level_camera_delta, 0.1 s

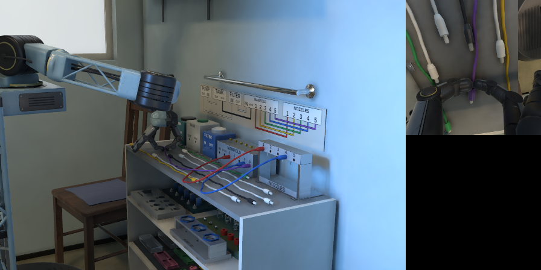R -160 479 1939, -1 100 -1, -98 -1 -21, 0, tips 0 -14 159, 30 125 157, 0 9 162, -30 125 157. Camera 491, 0 21 98, 100 0 0

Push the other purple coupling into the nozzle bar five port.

R500459498501500500500t500509494i500496503m500486491r500498502
